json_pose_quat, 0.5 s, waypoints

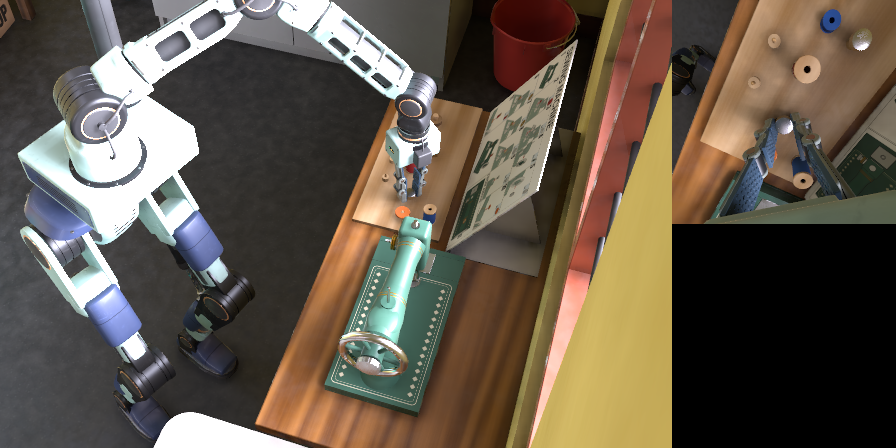R 436 436 35, 0 1 -100, 40 92 0, 23. Base. Camera 1134 -585 1547, -40 45 -80, 76 65 -2
{"arm": {"position": [0.436, 0.436, 0.035], "rotation": [0.001, -0.205, -0.979, -0.003], "gripper": 0.023}, "base": [0.000, 0.000, 0.000]}

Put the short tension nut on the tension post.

{"arm": {"position": [0.437, 0.432, 0.085], "rotation": [-0.013, -0.196, -0.980, -0.001], "gripper": 0.013}}
